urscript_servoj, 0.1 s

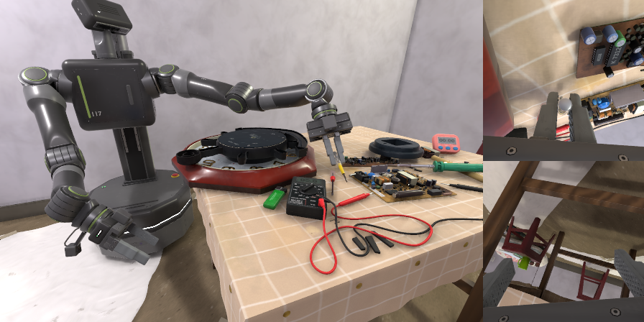R joints 46 -11 45 41 -59 89, 675 111 407, 30 74 -60, -92 7 -38, 110. L joints 59 52 26 55 -69 -68, 713 618 575, 61 -8 -79, 46 85 27, 11. Torso joints 284. Camera 1150 207 795, -89 28 -36, 32 95 -3
servoj([0.8112, -0.1988, 0.7901, 0.7237, -1.0230, 1.5473]) # right
rq_move(0) # right
servoj([1.0221, 0.9024, 0.4586, 0.9683, -1.1991, -1.1940]) # left
rq_move(229) # left
set_torso([0.284])

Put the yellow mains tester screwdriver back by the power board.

servoj([1.0297, 0.8981, 0.4441, 0.9419, -1.1962, -1.1917]) # left
rq_move(232) # left
